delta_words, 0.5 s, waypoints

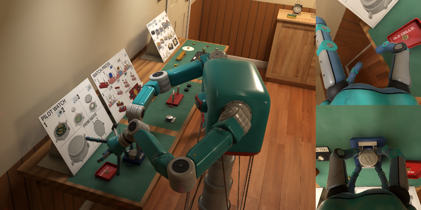R -53 1062 1406, 0 100 0, -91 0 -41, 55, tips 0 -34 123, 34 0 123, 0 34 123, -34 0 123. L -182 965 1223, -70 71 3, 24 20 95, 45, tips 0 29 111, 96 0 109, 0 -29 111, -96 0 108. Base. Camera 1108, 3 50 87, 100 -5 0

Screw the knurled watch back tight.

R right 0 tipaway 0 close 13t500508500i496500500m500496501r508500501 L right 0 open 1t500500501i500500500m500500500r500500500 B500500500
